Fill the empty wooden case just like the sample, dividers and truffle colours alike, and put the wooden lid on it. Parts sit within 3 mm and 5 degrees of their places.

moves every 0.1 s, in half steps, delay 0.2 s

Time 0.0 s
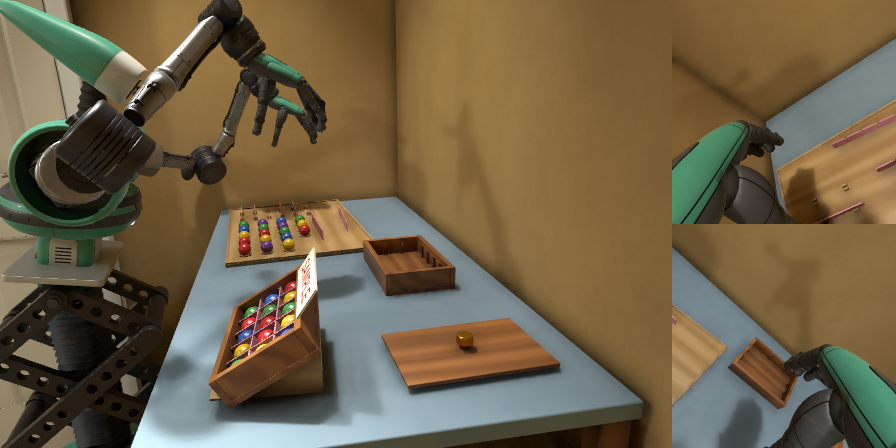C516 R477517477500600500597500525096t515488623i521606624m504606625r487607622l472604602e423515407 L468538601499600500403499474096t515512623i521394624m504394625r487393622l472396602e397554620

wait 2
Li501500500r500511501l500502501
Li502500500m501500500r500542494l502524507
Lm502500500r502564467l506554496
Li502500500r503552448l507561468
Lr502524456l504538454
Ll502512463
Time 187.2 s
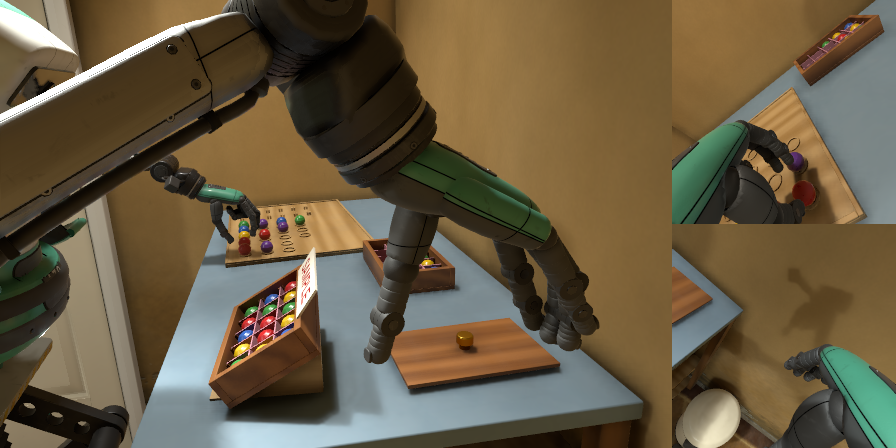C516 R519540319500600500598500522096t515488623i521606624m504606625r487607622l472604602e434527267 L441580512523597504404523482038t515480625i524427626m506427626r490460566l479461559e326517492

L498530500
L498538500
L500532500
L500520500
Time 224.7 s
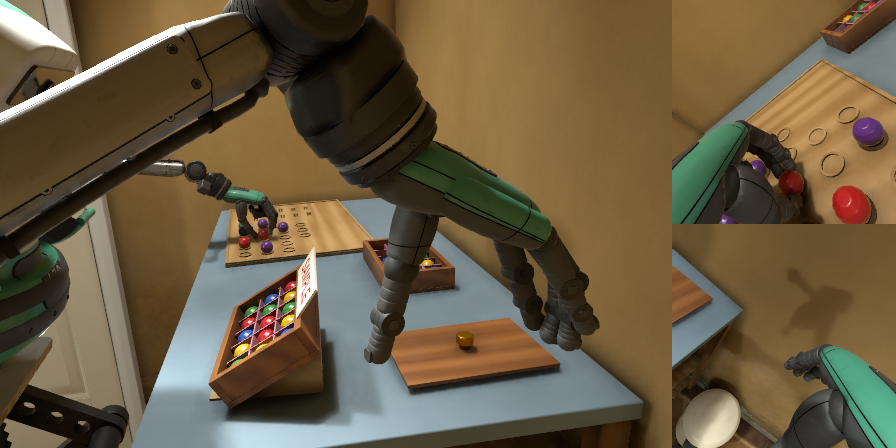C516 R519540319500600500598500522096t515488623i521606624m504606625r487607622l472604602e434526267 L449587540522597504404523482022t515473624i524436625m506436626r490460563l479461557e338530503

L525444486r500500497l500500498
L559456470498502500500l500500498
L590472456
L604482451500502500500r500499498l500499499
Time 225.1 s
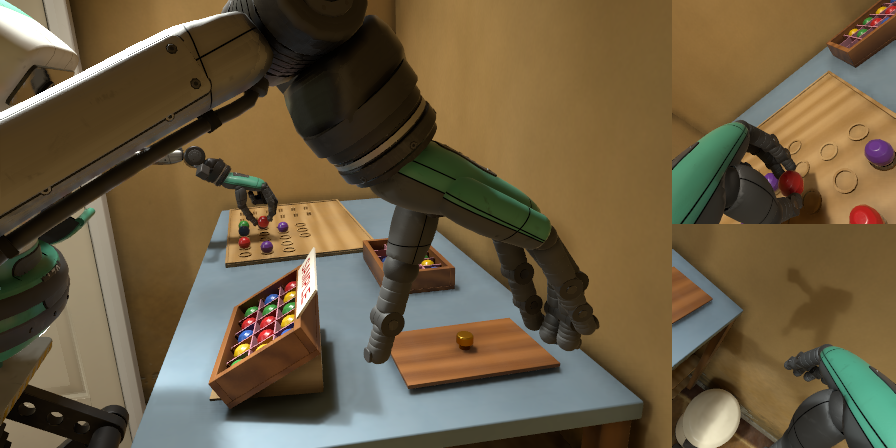C516 R519540319500600500598500522096t515488623i521606624m504606625r487607622l472604602e434526267 L452576538523597504404523482022t515473624i524436625m506436626r490460560l479461554e341529505

L605488449
L605488449
L605490449500502500500t500493498r499499499l500499499
L605494449
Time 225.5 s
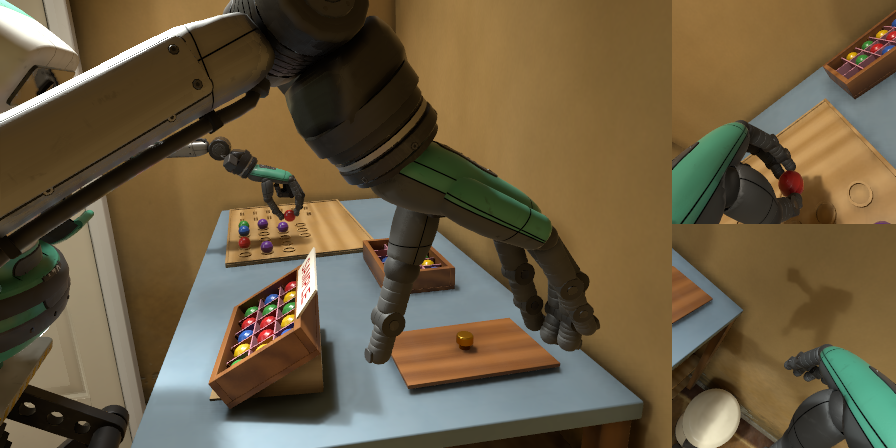C516 R519540319500600500598500522096t515488623i521606624m504606625r487607622l472604602e434526267 L473573529522597503404522483022t515473624i524436625m506436626r491459558l479460553e357530511

L605498449
L605500449501502498500
L605502449e601506495
L603504449
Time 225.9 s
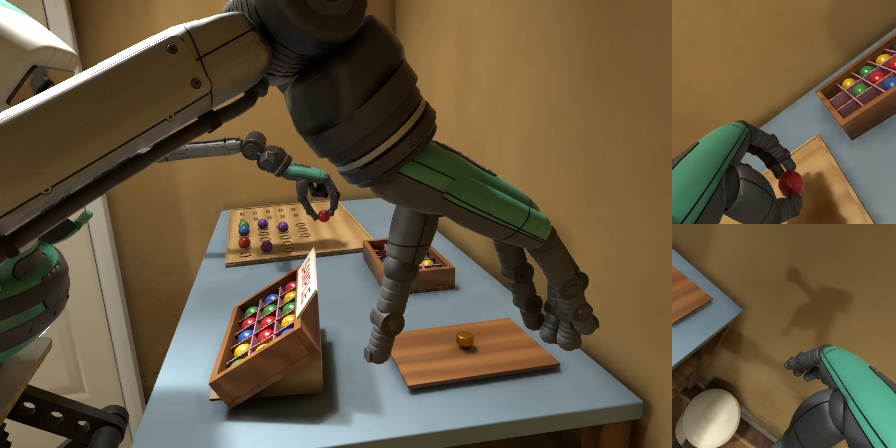C516 R519540319500600500598500522096t515488623i521606624m504606625r487607622l472604602e434526267 L494572519522598503404522484022t515473624i523436625m506436626r490458557l478459552e378533514

L603504449
L603510449500502500500
L602512451
L594514455
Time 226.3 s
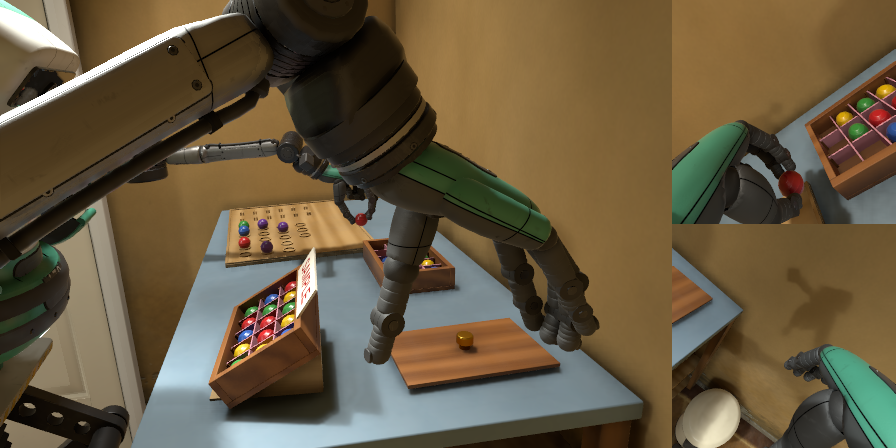C516 R519540319500600500598500522096t515488623i521606624m504606625r487607622l472604602e434527267 L516573508522597503404522485022t515473624i523436625m506436626r490458557l478459552e399534510

L578514463
L556514475
L532508486501500498500
L513504495
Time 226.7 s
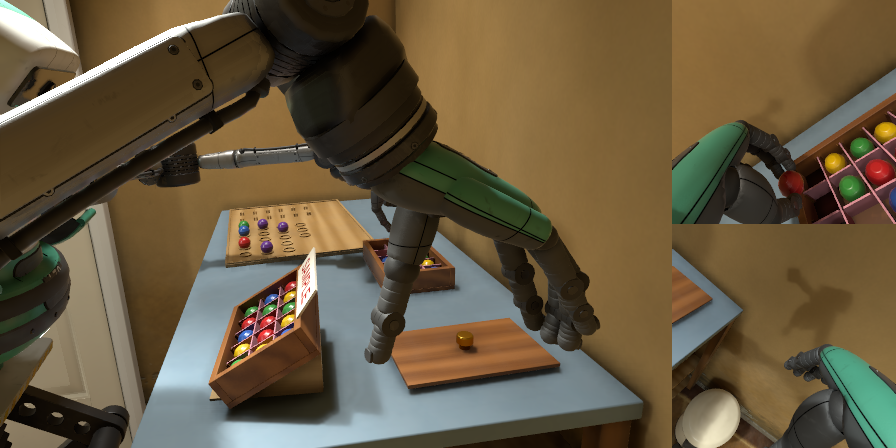C516 R519540319500600500598500522096t515488623i521606624m504606625r487607622l472604602e434527267 L534576500522598502403522486022t515473624i523436625m506436626r490458557l478459552e416536502

hold
hold
hold
hold
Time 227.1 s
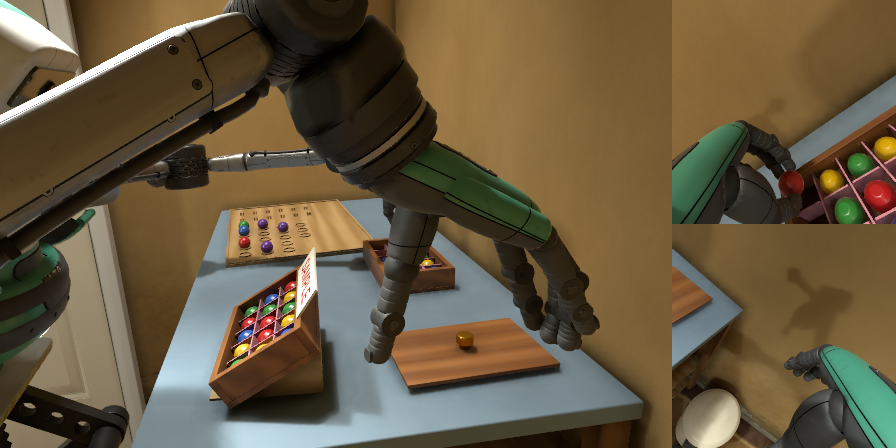C516 R519540319500600500598500522096t515488623i521606624m504606625r487607622l472604602e434527267 L537577498523597503404523486022t515473624i523436625m506436626r490458557l478459552e417537501

hold
L499498502
hold
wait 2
L502508500
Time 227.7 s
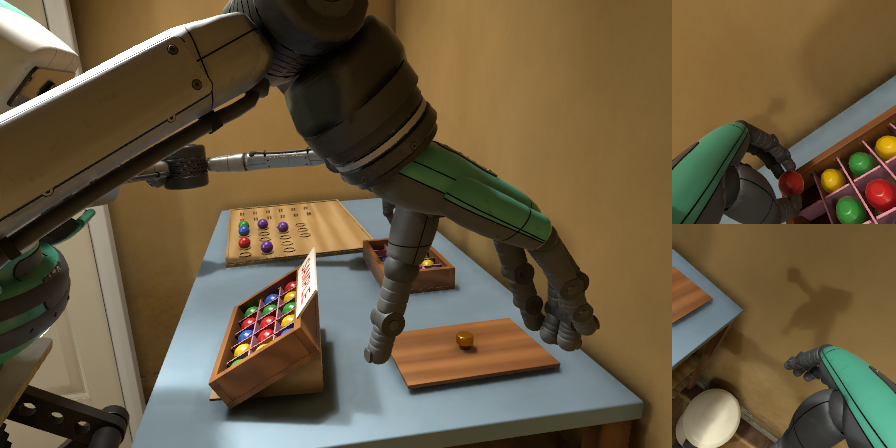C516 R519540319500600500598500522096t515488623i521606624m504606625r487607622l472604602e434527267 L536577499523597503404523486022t515473624i523436625m506436626r490458557l478459552e417537501

L504518499
L504524499500502500500
L502520500
L500512500
hold
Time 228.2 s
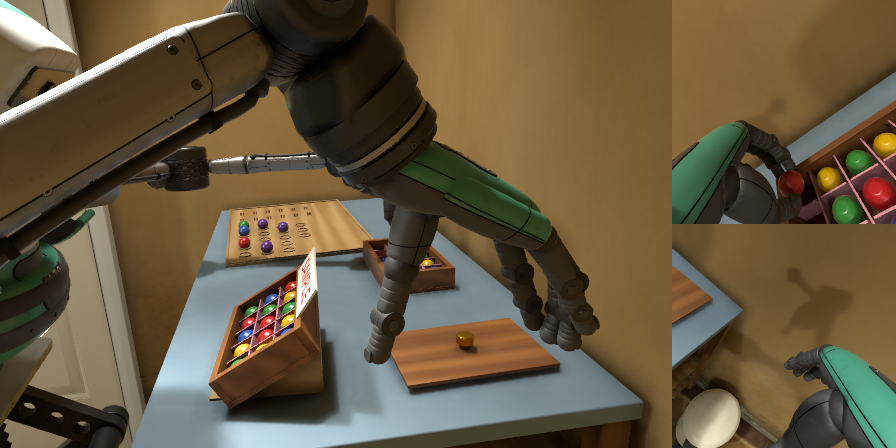C516 R519540319500600500598500522096t515488623i521606624m504606625r487607622l472604602e434527267 L537581499523597503403523487022t515473624i523436625m506436626r490458557l478459552e418538500

hold
hold
Lt500496500i500502500m500502499
L500496500t499500500i500501500m500501500
Lt500501500i500499500m500499500
